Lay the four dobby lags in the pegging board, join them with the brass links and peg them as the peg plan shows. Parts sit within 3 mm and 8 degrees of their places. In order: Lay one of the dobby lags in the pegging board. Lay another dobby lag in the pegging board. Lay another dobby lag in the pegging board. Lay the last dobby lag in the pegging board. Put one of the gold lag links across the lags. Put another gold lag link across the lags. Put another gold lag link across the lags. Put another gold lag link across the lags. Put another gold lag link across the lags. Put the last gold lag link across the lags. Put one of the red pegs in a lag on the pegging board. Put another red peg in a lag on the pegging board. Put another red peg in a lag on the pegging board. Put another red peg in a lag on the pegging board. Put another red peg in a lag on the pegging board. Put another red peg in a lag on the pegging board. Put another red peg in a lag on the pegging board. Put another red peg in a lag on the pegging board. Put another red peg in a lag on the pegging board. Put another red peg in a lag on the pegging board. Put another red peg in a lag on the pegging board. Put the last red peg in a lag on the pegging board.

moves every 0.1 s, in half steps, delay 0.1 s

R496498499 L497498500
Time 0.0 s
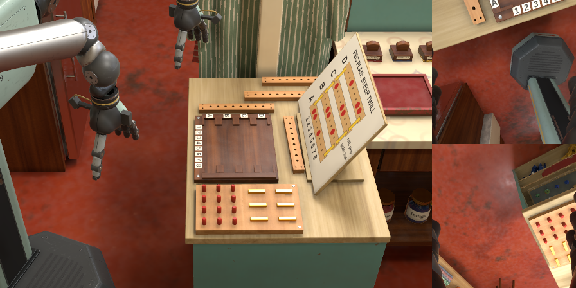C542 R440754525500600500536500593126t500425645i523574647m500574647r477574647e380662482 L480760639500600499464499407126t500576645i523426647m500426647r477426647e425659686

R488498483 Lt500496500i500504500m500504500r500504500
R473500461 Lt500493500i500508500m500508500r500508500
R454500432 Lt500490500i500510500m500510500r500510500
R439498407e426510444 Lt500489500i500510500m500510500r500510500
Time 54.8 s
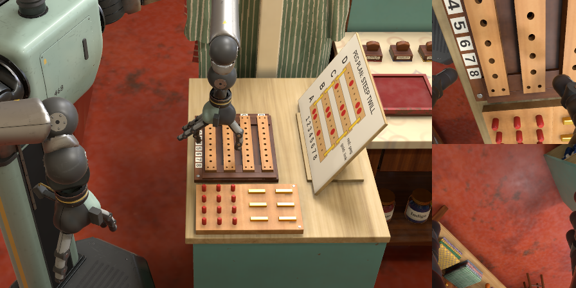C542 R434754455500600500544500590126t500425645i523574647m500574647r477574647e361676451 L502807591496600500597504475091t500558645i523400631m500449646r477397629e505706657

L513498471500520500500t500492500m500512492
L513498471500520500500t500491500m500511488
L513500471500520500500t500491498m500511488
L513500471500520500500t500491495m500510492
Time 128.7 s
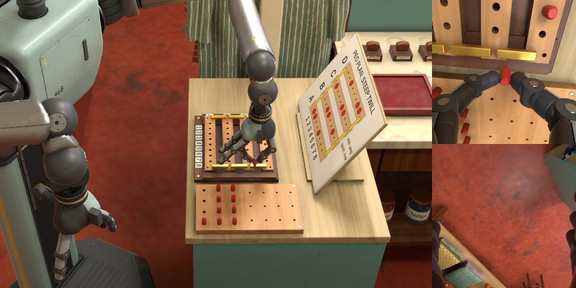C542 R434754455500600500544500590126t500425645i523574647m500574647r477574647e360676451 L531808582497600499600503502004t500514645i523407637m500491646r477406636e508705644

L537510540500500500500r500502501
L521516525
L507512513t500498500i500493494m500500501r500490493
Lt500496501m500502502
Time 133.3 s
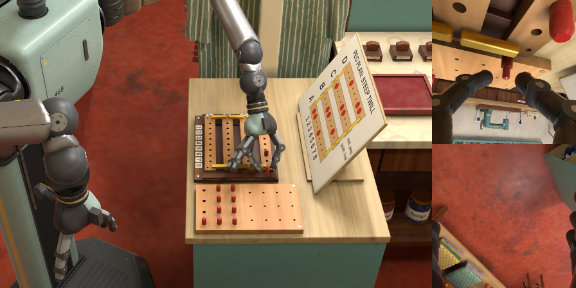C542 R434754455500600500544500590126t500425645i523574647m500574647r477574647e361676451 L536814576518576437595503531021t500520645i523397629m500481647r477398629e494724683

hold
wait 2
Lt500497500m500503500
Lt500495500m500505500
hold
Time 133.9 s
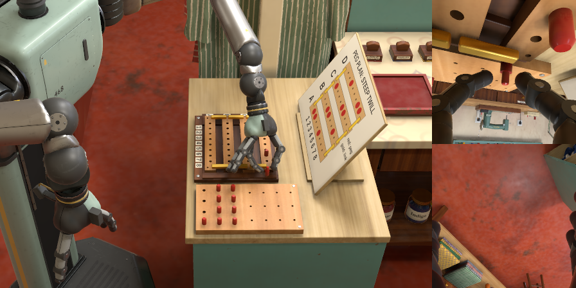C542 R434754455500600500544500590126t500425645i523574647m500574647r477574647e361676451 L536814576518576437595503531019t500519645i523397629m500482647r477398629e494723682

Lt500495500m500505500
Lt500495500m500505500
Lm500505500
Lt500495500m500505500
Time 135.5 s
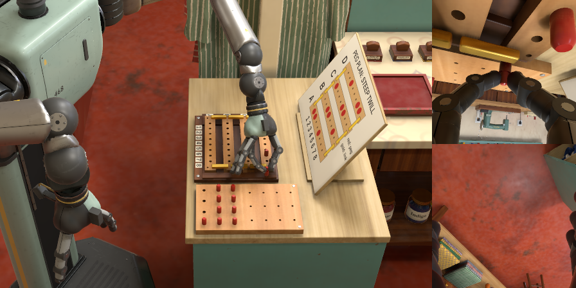C542 R434754455500600500544500590126t500425645i523574647m500574647r477574647e361676451 L536814576518576437595503531003t500512645i523408637m500491647r477409637e494723682

L499478501i500502501
L497474500
L497472500
L497480500
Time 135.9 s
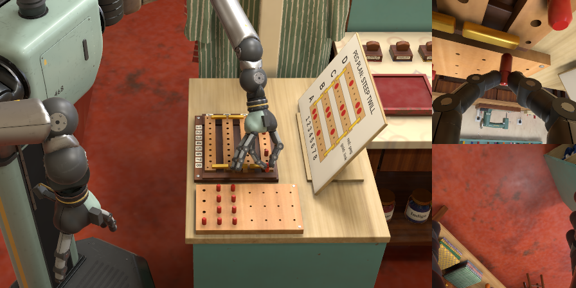C542 R434754455500600500544500590126t500425645i523574647m500574647r477574647e361676451 L536809576518576437595503531003t500512645i523409637m500491647r477409638e493721684

L500488500
L499496501
hold
hold
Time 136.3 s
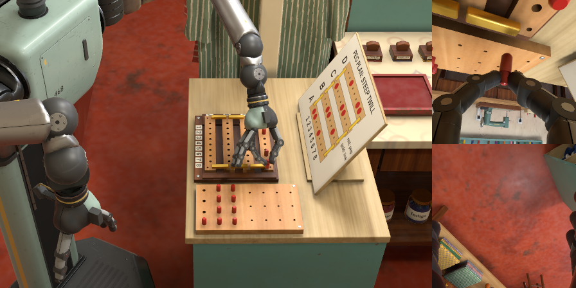C542 R434754455500600500544500590126t500425645i523574647m500574647r477574647e361676451 L536807576518576437595503531003t500512645i523409638m500491647r477409638e493721684

hold
L497498494507506504500
L495496487514514505500
L495496482519518507500
L492498482521520506500
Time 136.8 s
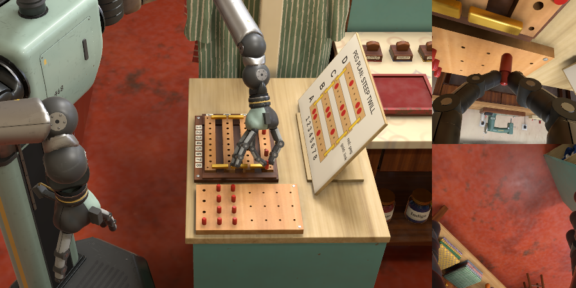C542 R434754455500600500544500590126t500425645i523574647m500574647r477574647e361676451 L536807575512580442597504524003t500512645i523409638m500491647r477409638e497719678

L491496480524520506500
L491494480524520506500
L491496480526520505500e533468421
L492498482524520504500
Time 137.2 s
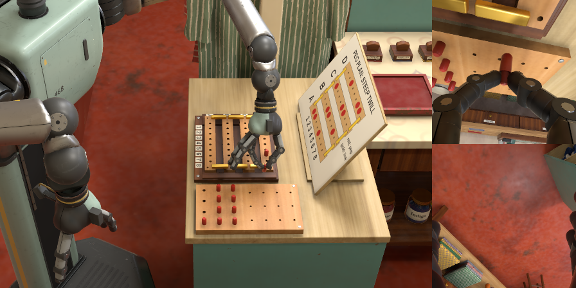C542 R434754455500600500544500590126t500425645i523574647m500574647r477574647e361676451 L534807570499590456599506510003t500512645i523409638m500491647r477409638e504713663

L494496480524520504500
L491498480526520502500
L491496480524520501500
L490496482524518501500
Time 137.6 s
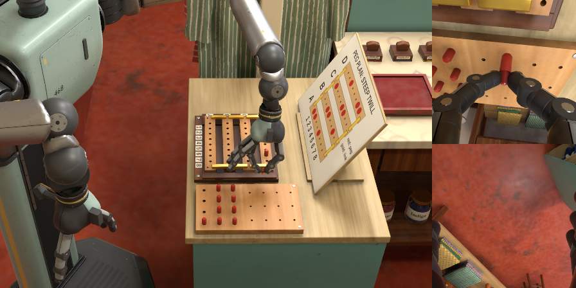C542 R434754455500600500544500590126t500425645i523574647m500574647r477574647e361675451 L532807566492596474600507496003t500512645i523409638m500491647r477409638e508708646

L490496482525518499500
L491498480524520498500
L491498480524520498500
L490498482524518498500
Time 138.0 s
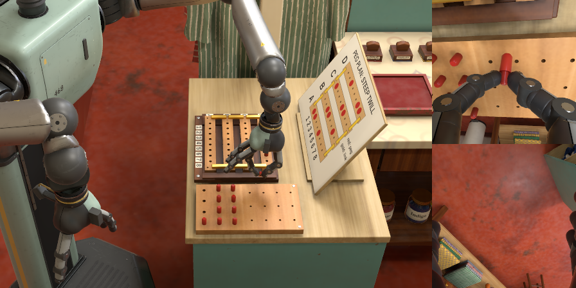C542 R434754455500600500544500590126t500425645i523574647m500574647r477574647e360675451 L530807562490599493598509482003t500512645i523409638m500491647r477409638e509705627

L491496480524518495500
L491498480524520495500
L490498482524520495500
L490498482524518492500
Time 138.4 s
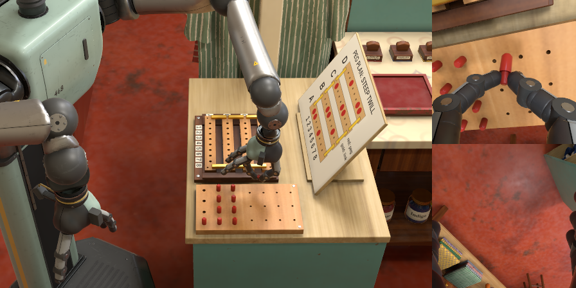C542 R434754455500600500544500590126t500425645i523574647m500574647r477574647e360675451 L529807558493599513595511470003t500512645i523409638m500491647r477409638e505703607

L490498482522518491500
L490498482522520491500
L488500483522520491500
L488500483522518491500
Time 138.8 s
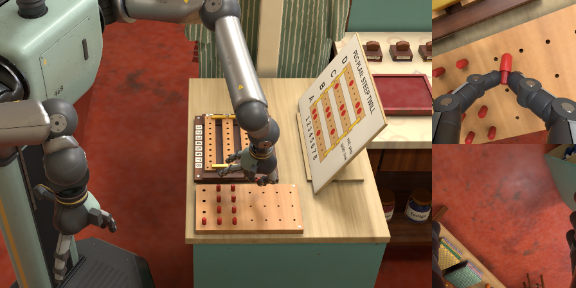C542 R434754455500600500544500590126t500425645i523574647m500574647r477574647e360675451 L527807554502595531590512458003t500512645i523409638m500491647r477409638e498704590

L488498483522518488500
L488498483521518487500
L490502485518516490500
L491508489515514490500
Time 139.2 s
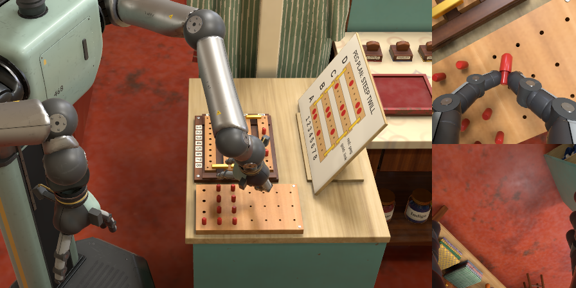C542 R434754455500600500544500590126t500425645i523574647m500574647r477574647e361675451 L525807549515588545585512448003t500512645i523409638m500491647r477409638e488708575

L494522495510510493500
L496536499506506497500
L499540501
L499536504
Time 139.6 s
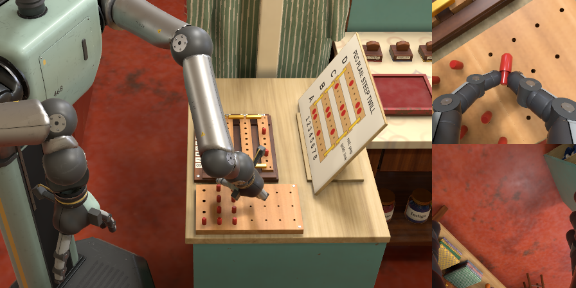C542 R434754455500600500544500590126t500425645i523574647m500574647r477574647e361675451 L524813548521584549582513444003t500512645i523409638m500491647r477409638e483715570

L499518504500500497500
hold
L497498503
hold
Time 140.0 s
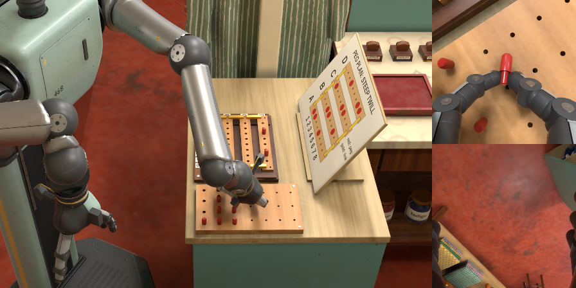C542 R434754455500600500544500590126t500425645i523574647m500574647r477574647e361675451 L524816548522584550582512444003t500512645i523409638m500491647r477409638e483717569

hold
hold
L499500507e497496494
Le496498496
hold
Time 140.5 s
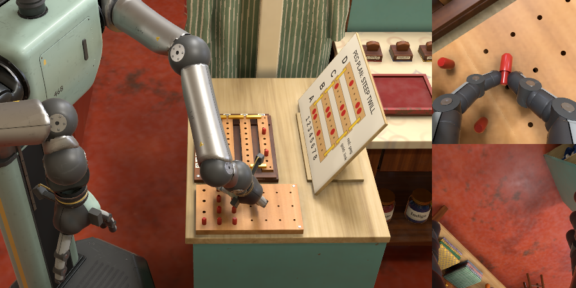C542 R434754455500600500544500590126t500425645i523574647m500574647r477574647e361676451 L524817548522584550582512444003t500512645i523409638m500491647r477409638e483716569

hold
hold
L499502504
L499504504
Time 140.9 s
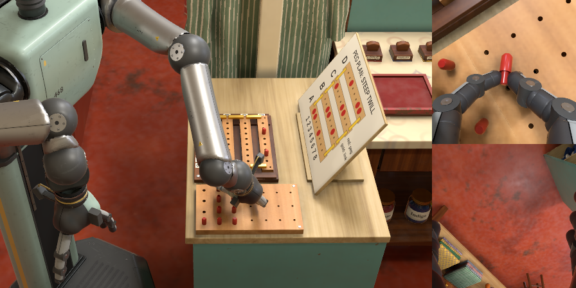C542 R434754455500600500544500590126t500425645i523574647m500574647r477574647e361676451 L524817548522584550582512444003t500512645i523409638m500491647r477409638e483716569

L499506504
L499506504
L497506503
L497504503
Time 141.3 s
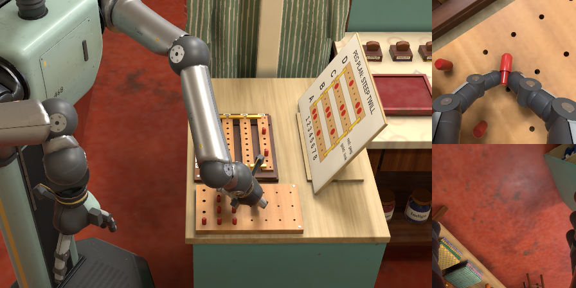C542 R434754455500600500544500590126t500425645i523574647m500574647r477574647e361676451 L524819548522584550582512444003t500512645i523409638m500491647r477409638e483718569

L499502504
hold
hold
Lt500498500m500504499
Lt500501500m500501500
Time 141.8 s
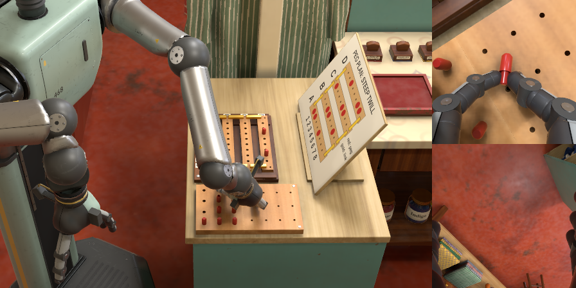C542 R434754455500600500544500590126t500425645i523574647m500574647r477574647e361676451 L524819548522584550582512444003t500512645i523409638m500491647r477409638e483718569

Lm500499500
hold
Lt500502500m500499499
Lm500499499
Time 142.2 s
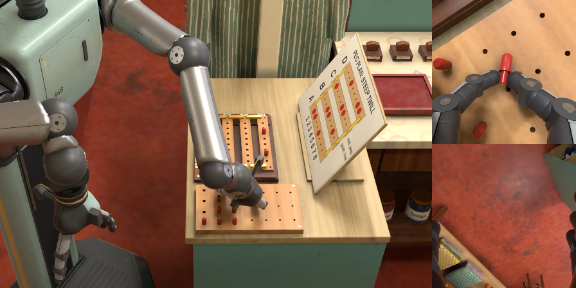C542 R434754455500600500544500590126t500425645i523574647m500574647r477574647e361676451 L524819548522584550582512444005t500512645i523409638m500489648r477409638e483718569

Lt500507500i500499500m500495499r500499500
Lt500511500i500494496m500491499r500494496
Lt500513500i500492494m500493500r500492494
Lt500512500i500491493r500492494
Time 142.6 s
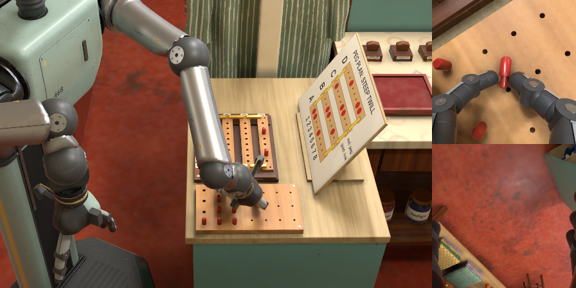C542 R434754455500600500544500590126t500425645i523574647m500574647r477574647e361676451 L524819548522584550582512444016t500517644i523406636m500484646r477406636e483718569

L499500501t500510500r500494495
Lt500507501i500495496r500496497
hold
Lr500497497
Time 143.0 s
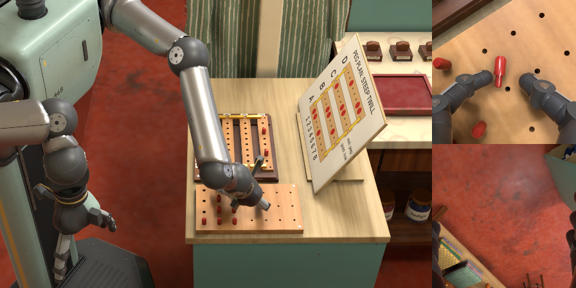C542 R434754455500600500544500590126t500425645i523574647m500574647r477574647e361676451 L524819548522584550582512444026t500525644i523399630m500481647r477399631e483718569

Lt500503502r500498498
Lt500502502
Lt500501502r500498498
hold
L499488504t500501501
L497462506t500500501
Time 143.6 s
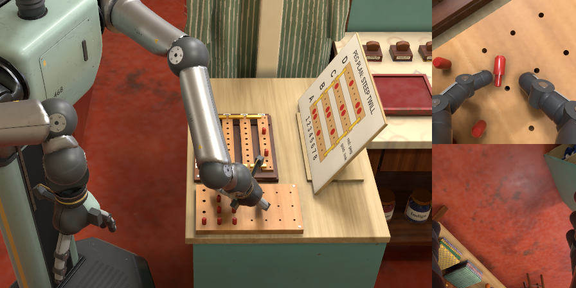C542 R434754455500600500544500590126t500425645i523574647m500574647r477574647e361676451 L524819548522584549582512444025t500524645i523398629m500481647r477399631e483717569

L499442504t500497500
L499438504t500496499
L497454506
hold
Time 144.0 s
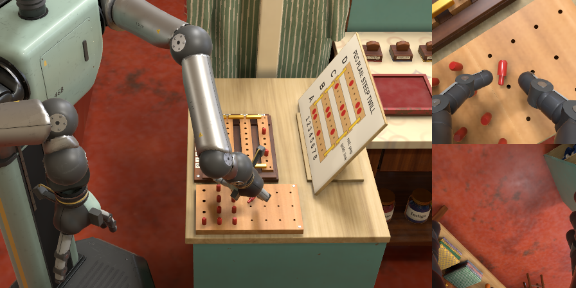C542 R434754455500600500544500590126t500425645i523574647m500574647r477574647e361676451 L524807548522584549582512444024t500523645i523398629m500481647r477399631e484708571

L500496503
Lt500499500
hold
Lt500502501m500497501
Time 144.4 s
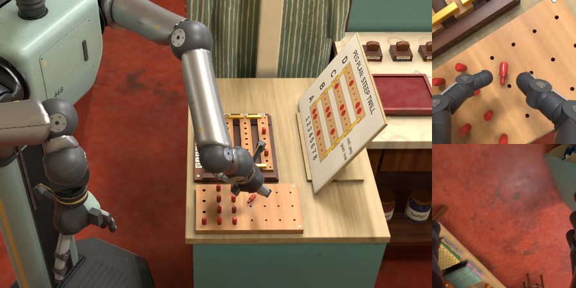C542 R434754455500600500544500590126t500425645i523574647m500574647r477574647e361676451 L524806548522584550582512444022t500521645i523398629m500481647r477399631e484708571

Lt500515505m500484504
Lt500531505m500465504
Lt500546501m500454500
Lt500541497m500459496
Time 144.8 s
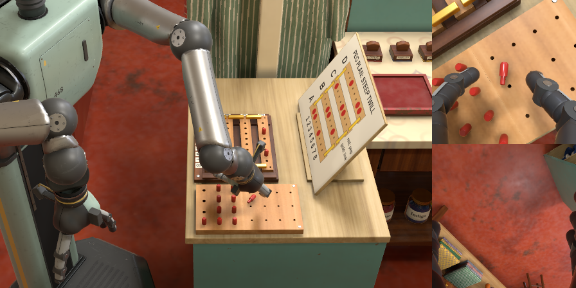C542 R434754455500600500544500590126t500425645i523574647m500574647r477574647e361676451 L524806548522584550582512444075t500545650i523398629m500452652r477399631e484708571

Lt500529495
Lt500516496
Lt500510497
hold
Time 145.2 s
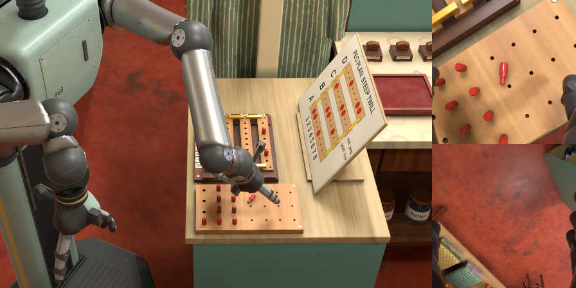C542 R434754455500600500544500590126t500425645i523574647m500574647r477574647e361676451 L524806548522584550582512444126t500573646i523398629m500427647r477399631e484708571

L499498504499500501500t500499499m500503500r500498498
L500498506494500503500t500493500m500507500
L500500506493500504500t500490500m500510500
L499500507493500504500t500490499m500510499
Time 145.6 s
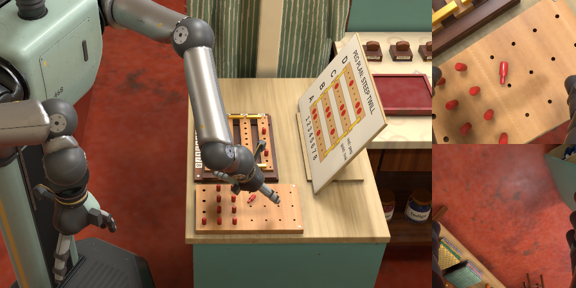C542 R434754455500600500544500590126t500425645i523574647m500574647r477574647e361676451 L525806548520586547582512443118t500569646i523398629m500433647r477400631e486707573

L500498506492500503500t500491499m500510499
L500498506492500503500t500492499m500510499
L500498506492500503500t500493500m500511500
L499498504492500503500t500494500m500511500
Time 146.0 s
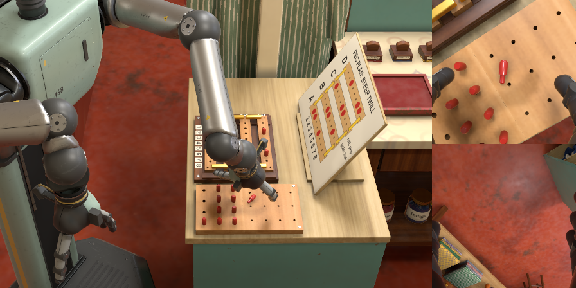C542 R434754455500600500544500590126t500425645i523574647m500574647r477574647e361676451 L525806549518589542581511443096t500559645i523398629m500446646r477400631e490704578

L499500504493500504500t500493500m500512498
L500500506493500504500t500492500m500512494
L500498506492500503500t500492500m500512489
L500498506492500503500t500491500m500511487
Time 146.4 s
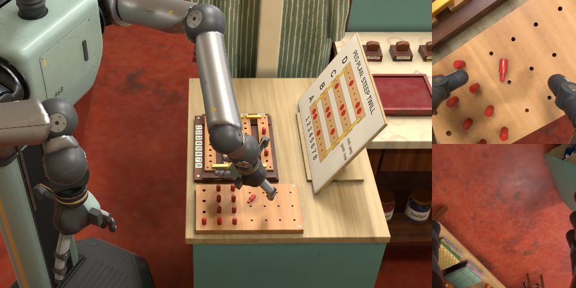C542 R434754455500600500544500590126t500425645i523574647m500574647r477574647e361676451 L525807549516592537581510442073t500552645i523398629m500461641r477400631e493702583

L500500506492500503500t500491497m500510490
L500500506492500503500t500491493m500510494
L500498506493500504500t500491491m500510498
L502498504493500504500t500491488m500506499
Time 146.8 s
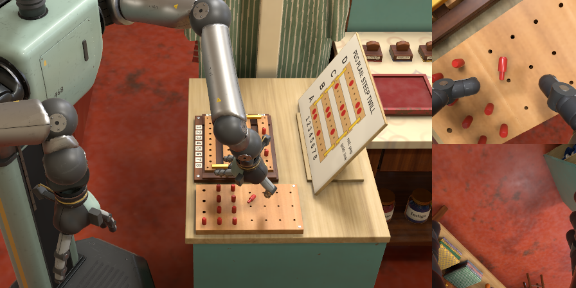C542 R434754455500600500544500590126t500425645i523574647m500574647r477574647e360676451 L525807549513594532581508442050t500541640i523398629m500474631r477400631e496701587

L499500504492500503500t500490489m500505500
L500500506492500503500t500490492m500505500
L500500506492500503500t500492496
L500500506492500503500t500493499
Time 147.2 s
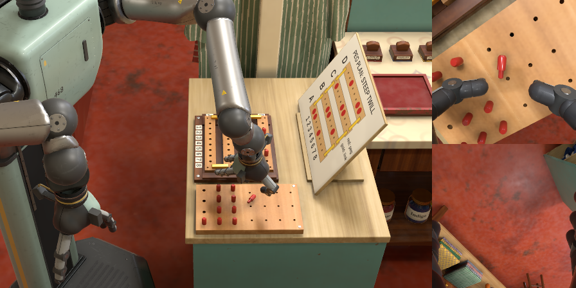C542 R434754455500600500544500590126t500425645i523574647m500574647r477574647e360676451 L525807550511596526581507441032t500530629i523398629m500480631r477400631e498700592

L500498506492500503500t500494500
L500498506492500503500t500494501
L499498504493500504500
L500500506493500504500t500496500
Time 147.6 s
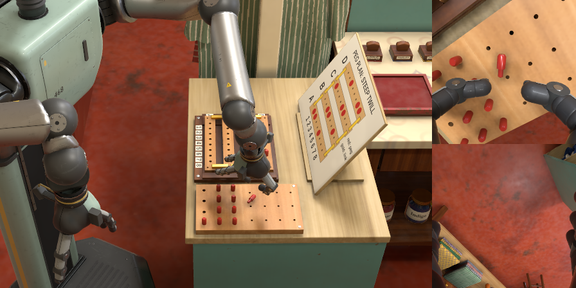C542 R434754455500600500544500590126t500425645i523574647m500574647r477574647e360676451 L526807550508598520580506441025t500524629i523398629m500481631r477400631e500699597

L502500504492500503500t500500499i500501501m500503499r500499499
L502500504492500503500t500500499i500499500m500501500r500498498
L500498506492500503500
L500500506492498503500t500498500m500499500r500496497
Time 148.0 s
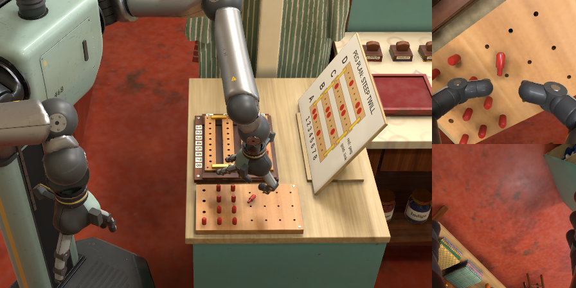C542 R434754455500600500544500590126t500425645i523574647m500574647r477574647e360676451 L526807550506599515580504440023t500523629i523397629m500482630r477400632e503699602

L499500504492498503500
L499500504492500503500m500499500r500497497
L500498506492500503500r500499499
L502498507492500503500
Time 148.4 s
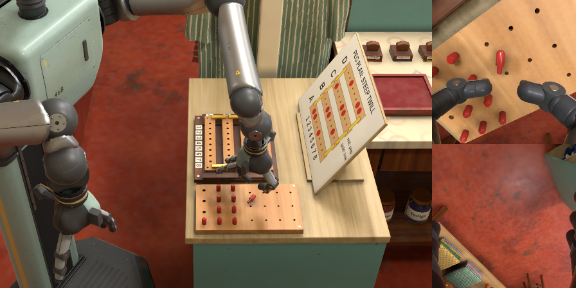C542 R434754455500600500544500590126t500425645i523574647m500574647r477574647e360676451 L526807551504600508581502441022t500521629i523398630m500481630r477397629e504700608

L500500506492500503500
L499500504492500503500
L500500503493498504500
L502500504493498504500
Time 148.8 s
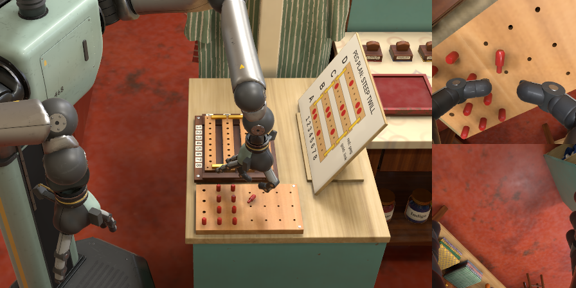C542 R434754455500600500544500590126t500425645i523574647m500574647r477574647e360676451 L526808551501600503581501441022t500521629i523398630m500481630r477397629e506700612

L499500504493500502500
hold
L499498504499500501500
hold
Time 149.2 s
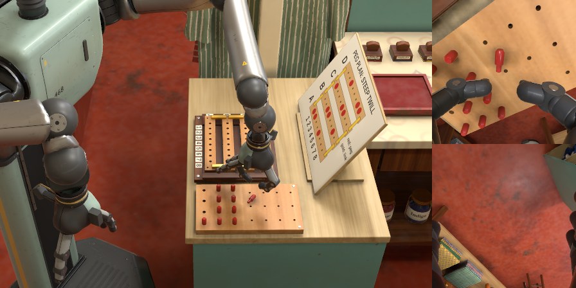C542 R434754455500600500544500590126t500425645i523574647m500574647r477574647e360676451 L526808551500600500581500441022t500521629i523398630m500481630r477397629e506700615

hold
L499500504495500506500
L497500506490500513500
L499498507485500519500
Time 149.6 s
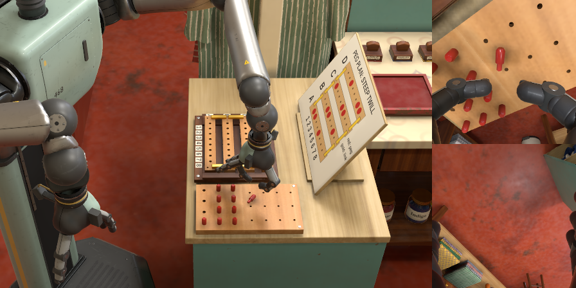C542 R434754455500600501544500590126t500425645i523574647m500574647r477574647e360676451 L526808551495600496581502441022t500521629i523398630m500481630r477397629e507702618

L499498507482502522500
L499500507482502522500
L499500507484502523500
L499500507484502523500
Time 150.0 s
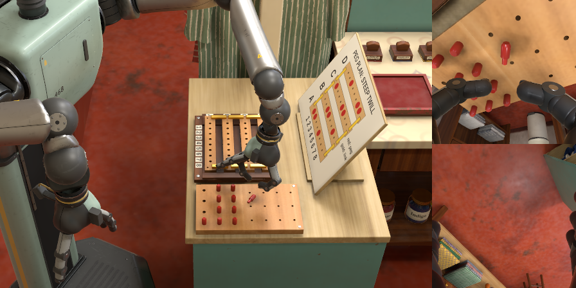C542 R434754455500600500544500590126t500425645i523574647m500574647r477574647e360676451 L526808552478596484579508440022t500521629i523398630m500481630r477397629e509706625

L497500506482502522500
L497502506482502522500
L497506506485502519500
L497520506489502512500
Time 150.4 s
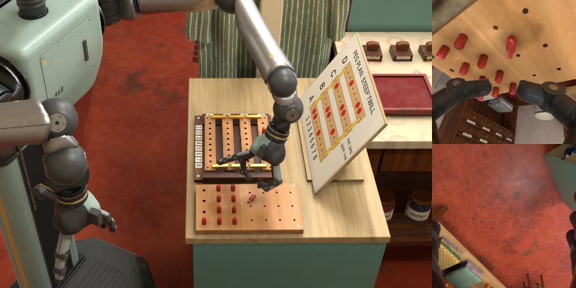C542 R434754455500600500544500590126t500425645i523574647m500574647r477574647e360676451 L525809553463589473577513437022t500521629i523398630m500481630r477397629e510711629

L499530504493502507500
L497536503
L497532500
L499518501
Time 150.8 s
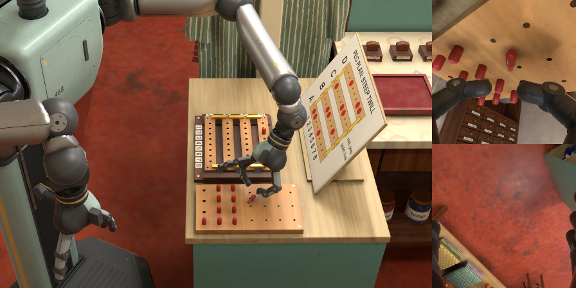C542 R434754455500600500544500590126t500425645i523574647m500574647r477574647e360676451 L525816553460587471576513436022t500521629i523398630m500481630r477397629e510716628

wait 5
L499498501
hold
L499498501
hold
hold
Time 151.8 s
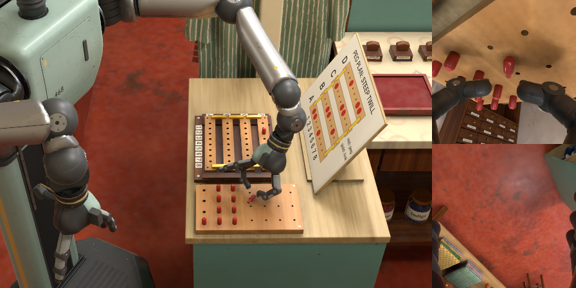C542 R434754455500600500544500590126t500425645i523574647m500574647r477574647e360676451 L525817553460587471576513436022t500521629i523398630m500481630r477397629e510717628

L499502501
L499506501
L497508503
L497508503
L500508503
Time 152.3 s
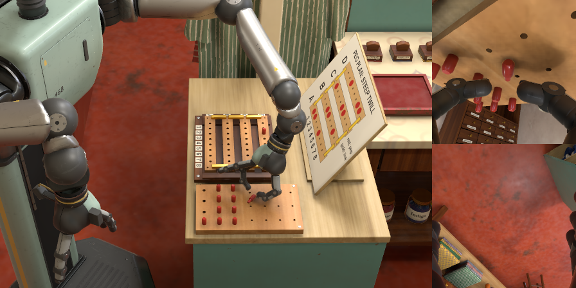C542 R434754455500600500544500590126t500425645i523574647m500574647r477574647e360676451 L525818553460587471576513436022t500521629i523398630m500481630r477397629e510718627

L500508503
L497508503
L497508503
L499506501
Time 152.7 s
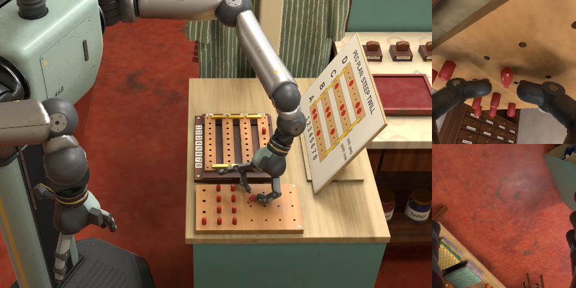C542 R434754455500600500544500590126t500425645i523574647m500574647r477574647e360676451 L525820553460587471576513436022t500521629i523398630m500481630r477397629e510719627

L499506501
L497504503
L497504503
L500504503
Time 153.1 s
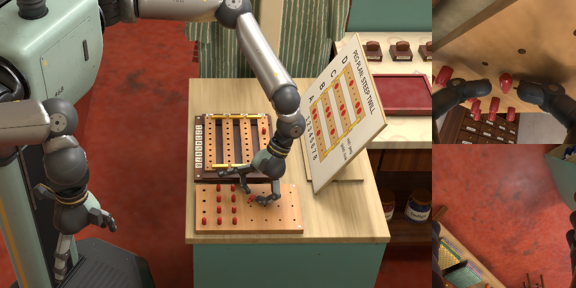C542 R434754455500600500544500590126t500425645i523574647m500574647r477574647e360676451 L525822553460587471576513436022t500521629i523398630m500481630r477397629e510720626

hold
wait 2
Lt500497500i500499499m500503500
Lt500495500m500505500
hold
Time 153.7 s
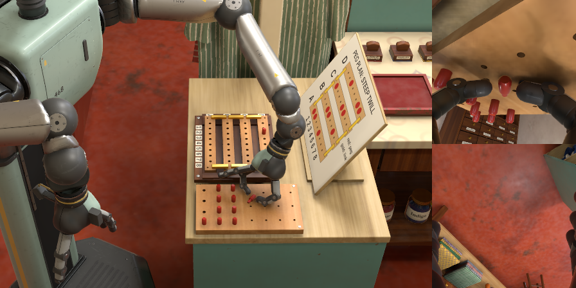C542 R434754455500600500544500590126t500425645i523574647m500574647r477574647e360676451 L526822553460587471576513436018t500519629i523399630m500483630r477397629e510720626

Lt500496500m500505500
Lt500497500m500505500
Lt500497500m500505500
Lt500497500m500505500
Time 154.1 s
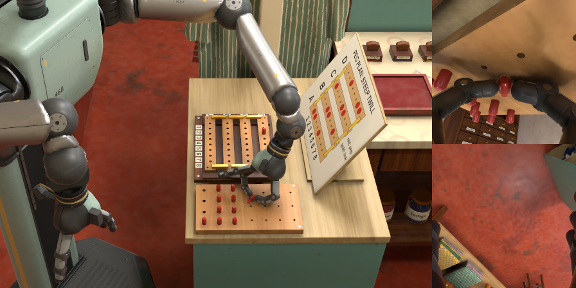C542 R434754455500600500544500590126t500425645i523574647m500574647r477574647e360676451 L525822553460587471576513436008t500515629i523399631m500489631r477397629e510720626

Lt500496500m500505500
Lt500500499i500499499m500502499r500501501
Lt500499498i500502501m500504497r500505505
L497496503i500504504r500506505
